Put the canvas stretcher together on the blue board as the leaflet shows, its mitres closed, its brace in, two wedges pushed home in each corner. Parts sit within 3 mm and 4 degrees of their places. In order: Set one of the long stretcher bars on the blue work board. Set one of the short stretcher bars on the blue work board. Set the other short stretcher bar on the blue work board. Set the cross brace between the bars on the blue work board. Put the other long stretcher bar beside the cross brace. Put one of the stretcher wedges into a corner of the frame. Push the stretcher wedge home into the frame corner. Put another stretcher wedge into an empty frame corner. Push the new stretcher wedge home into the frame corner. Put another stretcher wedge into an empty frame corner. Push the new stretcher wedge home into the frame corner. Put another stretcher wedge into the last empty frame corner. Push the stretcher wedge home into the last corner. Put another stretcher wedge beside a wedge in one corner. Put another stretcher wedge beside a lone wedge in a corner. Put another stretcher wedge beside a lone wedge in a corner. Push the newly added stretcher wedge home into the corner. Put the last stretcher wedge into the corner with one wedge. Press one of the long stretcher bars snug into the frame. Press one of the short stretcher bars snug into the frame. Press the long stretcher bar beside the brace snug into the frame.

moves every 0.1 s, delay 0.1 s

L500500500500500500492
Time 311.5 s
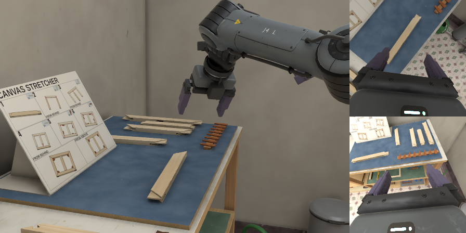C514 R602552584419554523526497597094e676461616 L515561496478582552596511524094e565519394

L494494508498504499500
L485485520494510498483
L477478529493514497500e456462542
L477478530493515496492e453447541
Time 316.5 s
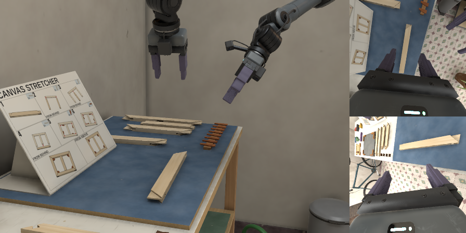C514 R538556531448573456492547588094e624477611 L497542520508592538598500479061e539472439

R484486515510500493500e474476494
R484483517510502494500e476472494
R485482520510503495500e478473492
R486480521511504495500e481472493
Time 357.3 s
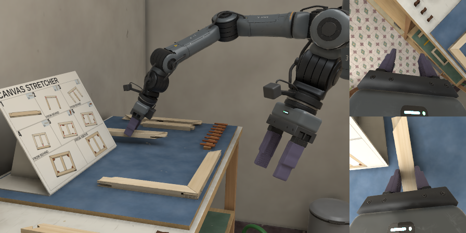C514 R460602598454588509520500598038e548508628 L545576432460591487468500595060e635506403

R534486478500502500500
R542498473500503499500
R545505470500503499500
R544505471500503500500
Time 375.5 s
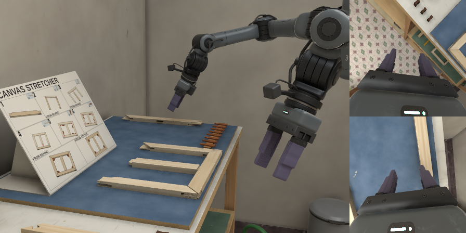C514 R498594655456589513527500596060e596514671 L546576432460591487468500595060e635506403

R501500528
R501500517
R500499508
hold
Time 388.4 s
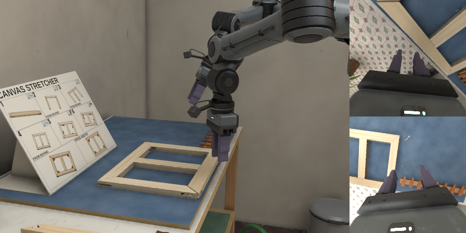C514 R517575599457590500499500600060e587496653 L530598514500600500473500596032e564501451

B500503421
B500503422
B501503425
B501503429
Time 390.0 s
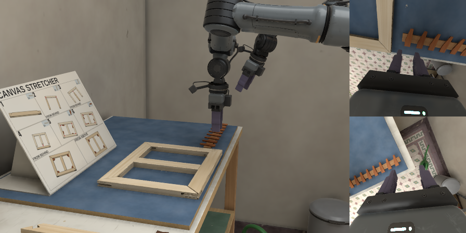C514 R570575662464590523552500585060e663496670 L537598583500600500528500596032e531501515

hold
hold
L500513500
L499526500
L500529499
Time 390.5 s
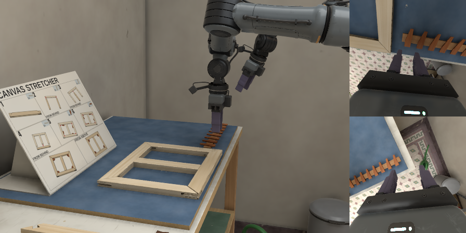C514 R570575662464590523552500585060e663496670 L537600583500600500528500596032e531503516

L500526500
L500520500
L499513500
L499506500
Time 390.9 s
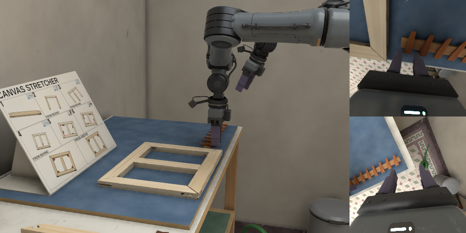C514 R570576662464590523552500585060e663496670 L537611583500600500528500596032e531509517

hold
hold
L501500500500499500495
hold
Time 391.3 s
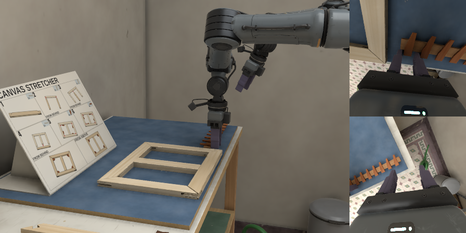C514 R570575662464590523552500585060e663496670 L537613583500600500528500596032e531510518

L500500500
L500500500500500500495
L500500500500500500495
L500500500500500500495
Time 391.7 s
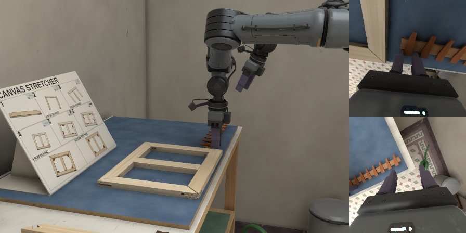C514 R570576662464590523552500585060e663496670 L537613583500600500527500596022e531510518

L500500500500500500495
hold
L500500500500500500495
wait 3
L500484500
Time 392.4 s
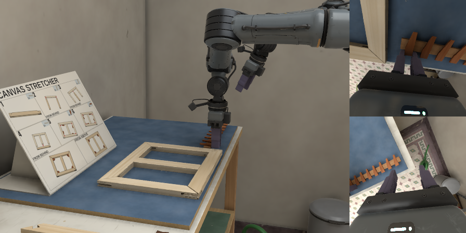C514 R570576662464590523552500585060e663496670 L537613583500600500527500596019e531510518

L498469498501499501500
L489466492502495503500
L481471484503490505500e494481474
L471483474506484508500e492488461
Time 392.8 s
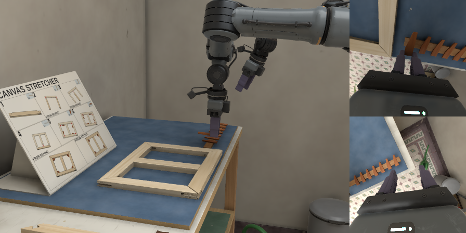C514 R570575662464590523552500585060e663496670 L534601580497600502522499598019e530505513

L462495468509480510500e492497451
L459501464510478510500
L459502464510478509500
L460503465509478506500
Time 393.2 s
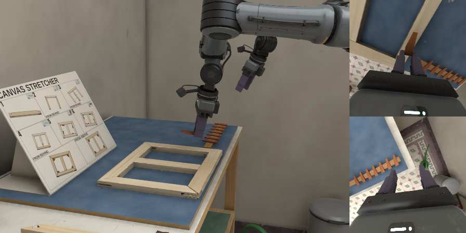C514 R570576662464590522552500585060e663496670 L517598566481597512493487599019e527502493

L461504464508478502500
L462504464507479498500
L462505463505479495500e505504471
L463506463503479492500e504502481
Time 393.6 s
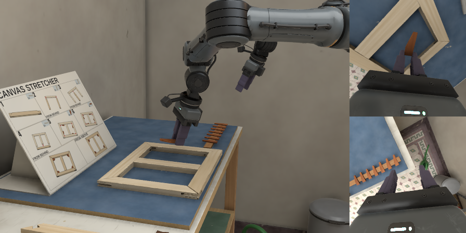C514 R570576662464590522552500585060e663496670 L498601548476596515457476587019e529506471

L464506463501479490500e503502488
L465508462499478488500e500504499
L466508463497478487500e497505510
L469507467496480488500e495503519
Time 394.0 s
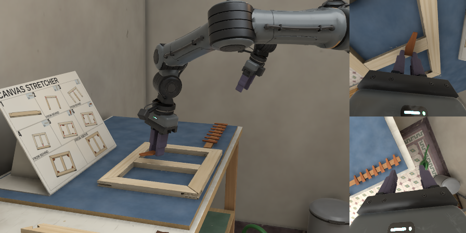C514 R570575662464590523552500585060e663496670 L484603533487599509431485570019e529507469

L474506472495483489500
L482504480496489493500
L490503488497493496500
L495501494
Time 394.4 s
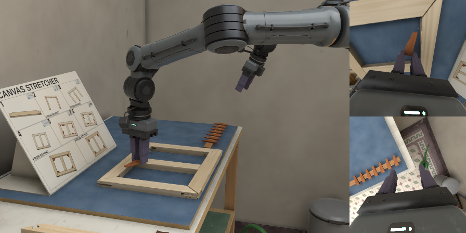C514 R570576662464590523552500585060e663495670 L474606522501600502415500553019e527510479

L498500498
hold
hold
L497508498
L493515496500501500500
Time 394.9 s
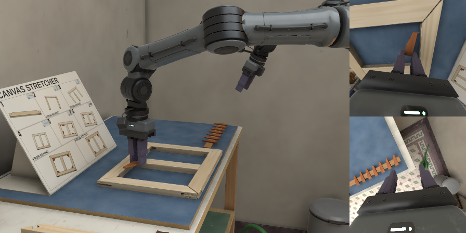C514 R570576662464590523552500585060e663495670 L473606522501600501415500552019e527510480

L494516496
L496512497
L497509498
L498507499
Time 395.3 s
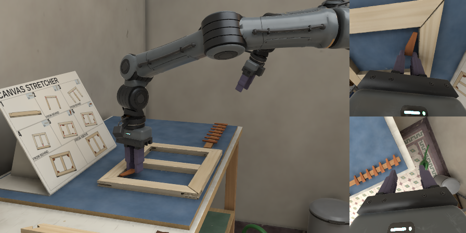C514 R570575662464590523552500585060e663495670 L471613520501600501415500553019e527514483

hold
L500501500
hold
hold
hold
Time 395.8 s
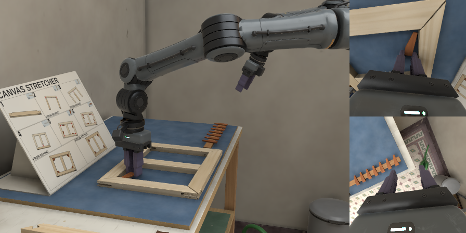C514 R570576662464590523552500585060e663495670 L470614520501600501415500553019e527514483

L499500499
L499500498500500499500
L499500498
L499500498500501500500
L500501498
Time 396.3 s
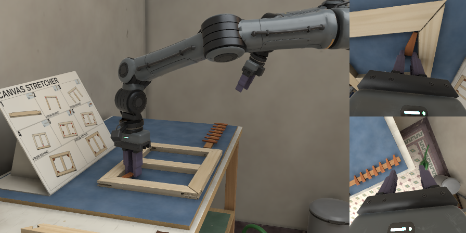C514 R570575662464590523552500585060e663495670 L470614519502600501415501553019e527515484

L500501498
hold
L500500499
hold
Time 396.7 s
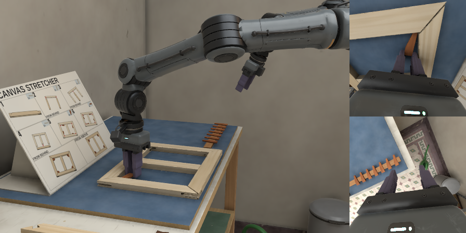C514 R570575662464590523552500585060e663495670 L470614519502600501416501554019e527515483

L499501499
L499501499
hold
L500500499
L500500498
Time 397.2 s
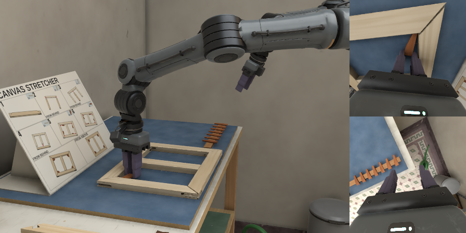C514 R570575662464590523552500585060e663495670 L470614518502600501416501554019e527515483

L500501498
L499501499
L499501499
L500501499
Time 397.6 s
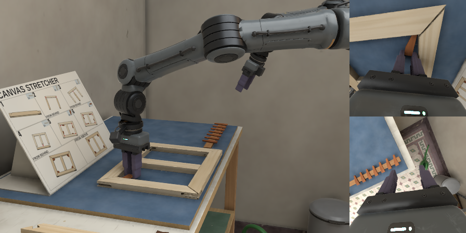C514 R570576662464590523552500585060e663495670 L469614517502600501416501554019e527515483

L500501498
L500500497
L499500497
L499500498
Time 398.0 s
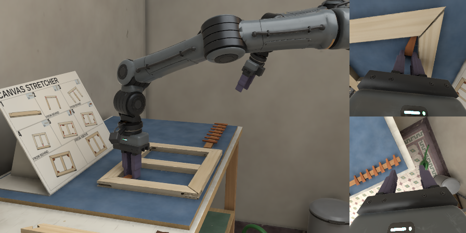C514 R570576662464590523552500585060e663495670 L469615517502600501416501554019e527515483

hold
L500500499
L500500499501500500505
hold
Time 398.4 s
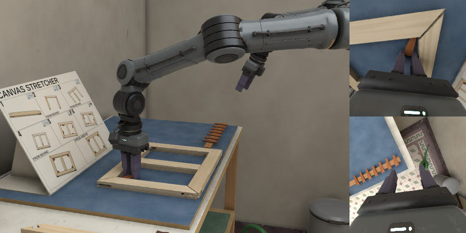C514 R570575662464590523552500585060e663495670 L469615516502600501416501554019e527515482

hold
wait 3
L500500500500500500510
L500500500500500500505
hold
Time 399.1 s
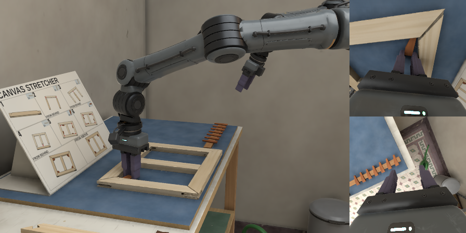C514 R570576662464590523552500585060e663495670 L469615516501600502416500554026e527515482

hold
L502497503
L506491507
L507486505500504500500
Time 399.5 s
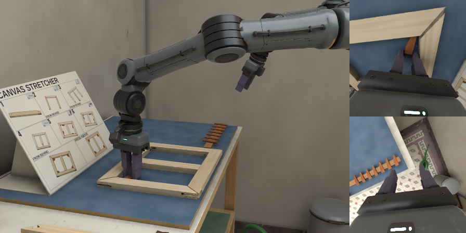C514 R570575662464590523552500585060e663495670 L470613517501600502416500554024e527514481

L507483496500511500500
L505486488500521500540
L501493483500532500540
L500499481500538501540
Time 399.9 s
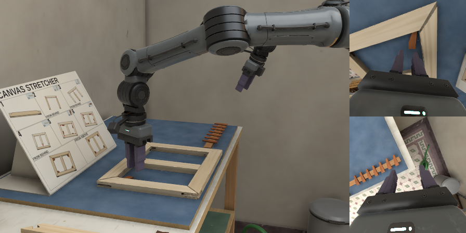C514 R570576662464590522552500585060e663495670 L472607514502600502431500572024e528510476

L499500482500540501540e501490490
L500500480499540501540e503490491
L499499481500540501536e503496488
L499502482500538500500e502503489
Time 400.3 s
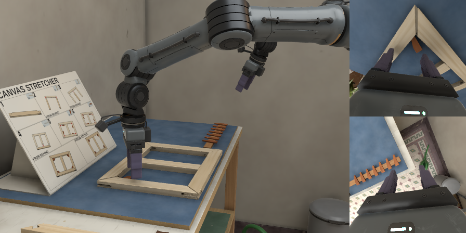C514 R570575662464590523552500585060e663495670 L472607505501600500493500600087e529506470

L499507484499534500500e501506493
L500512488499524500500
L499516495500511500500
L496515501
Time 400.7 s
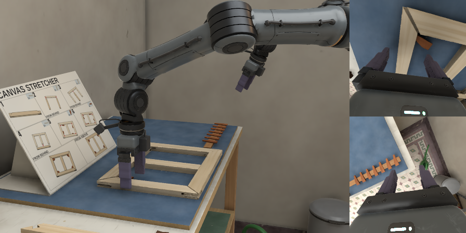C514 R570575662464590523552500585060e663495670 L471612500501600499529500596094e529509469

L491509503
L488503503
L490501503
L495500504
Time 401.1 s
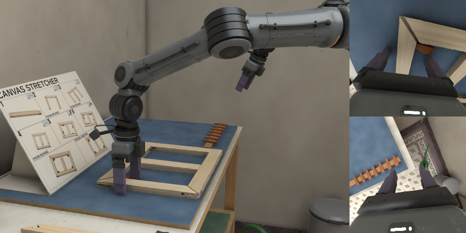C514 R570575662464590523552500585060e663495670 L467614501501600500529500596094e528512475

L501500505
L504500507
L504500508
L500500508
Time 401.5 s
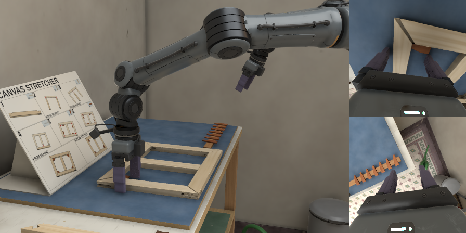C514 R570576662464590523552500585060e663495670 L468615503501600499529500596094e528512475

L494500506
L491500504
L490500502
L492500501
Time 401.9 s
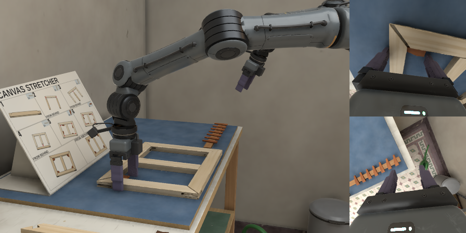C514 R570575662464590523552500585060e663495670 L466615506501600500529500596094e527512479

L496500501
hold
hold
L500500499500500501495
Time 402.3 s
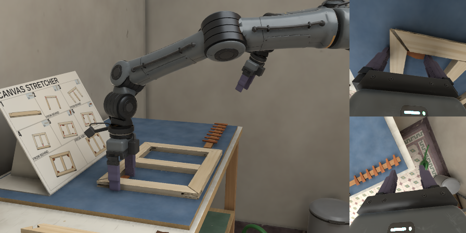C514 R570576662464590523552500585060e663495670 L464615506501600499529500596094e527513482

L499500498
L498500498501500501500
hold
L499500500500500500500
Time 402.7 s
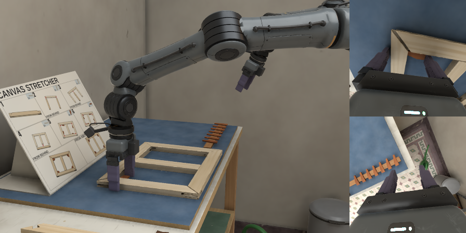C514 R570576662464590523552500585060e663495670 L463615505499600500529500596089e527513481

L499500500500500500495
L500500500
L500500500500500500495
hold
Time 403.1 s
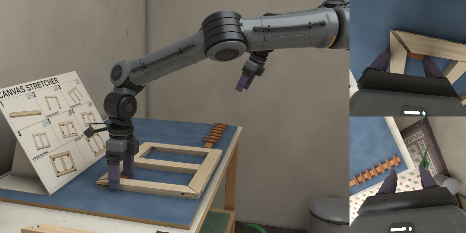C514 R570575662464590523552500585060e663495670 L463614505499600500529500596082e527513481

L500500501500500500495
L500500500
L500500500500500500496
hold
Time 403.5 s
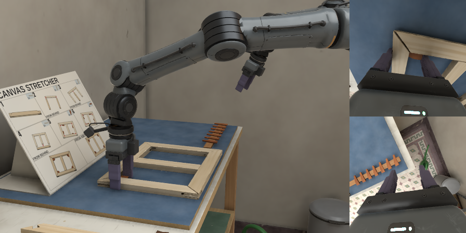C514 R570576662464590523552500585060e663495670 L463615506499600500529500596071e527513481

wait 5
L500500500500500500508
hold
hold
hold
hold
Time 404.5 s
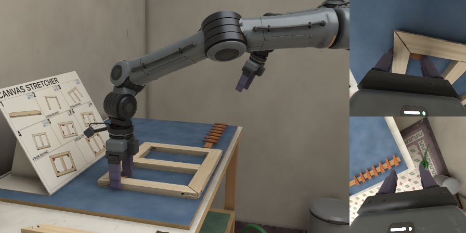C514 R570576662464590523552500585060e663495670 L463615506499600500529500596079e527513481

hold
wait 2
L501485500
L502471501500500500496
L505466507501500502500
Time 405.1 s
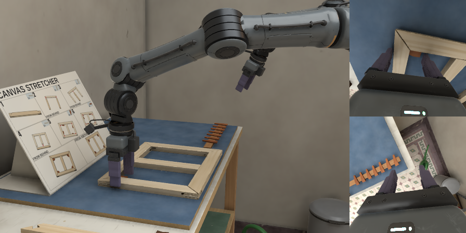C514 R570575662464590523552500585060e663495670 L464608506499600500529500596079e527509479

L511470514502500503495
L521480526503500506500
L528490535504500508500
L531495539505500509495
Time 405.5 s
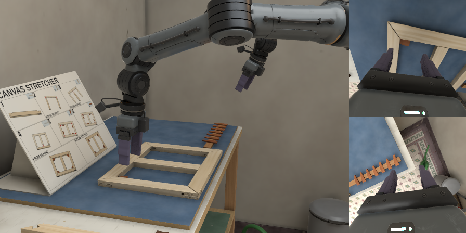C514 R570576662464590522552500585060e663495670 L470599514492600504529499596074e529504470

L531496540506500509500e505496484
L531497540506500509495
L531498539505500508500
L532499539503500506495
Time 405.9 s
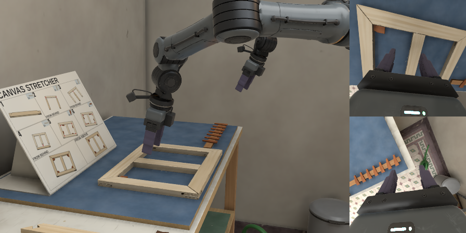C514 R570576662464590523552500585060e663495670 L486597534476596512529495596064e531503463

L532498539502500504500
L532498539502500502495
L533500538501500500500e493496531
L534501538499500498495e493497538
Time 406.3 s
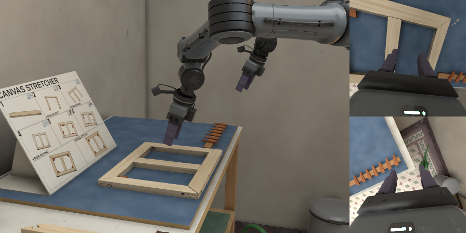C514 R570576662464590523552500585060e663495670 L498597549472595515529494596054e529503469

L533500538499500497500e494499541
L534500538498500496495
L535501537497500494500
L535502537496500493495
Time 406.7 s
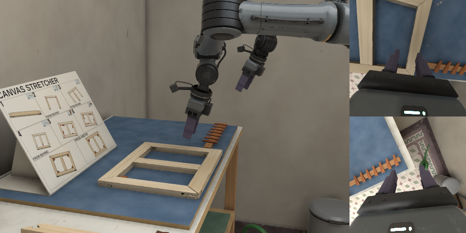C514 R570576662464590523552500585060e663494670 L513597566477597512529495596044e527502487

L535502537496500492500
L535502538496500491495
L534502536495500491500e510500546
L531502531495500492500e512493543
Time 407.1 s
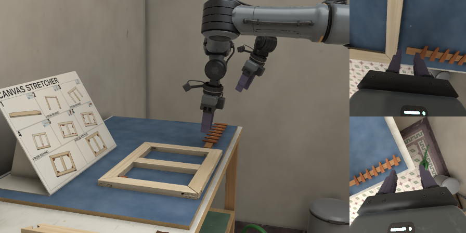C514 R570575662464590523552500585060e663495670 L529598582490599506528497596034e529504507

L526500526496500493500e513493537
L517499519498500495500e510496525
L510501511499500497500
L505501504499500498497
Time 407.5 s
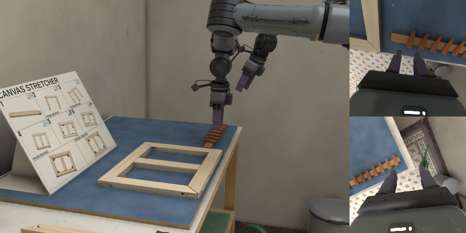C514 R570575662464590523552500585060e663495670 L539598593499600500528500596034e534502524

L501501501500500499497
hold
L500499500
hold
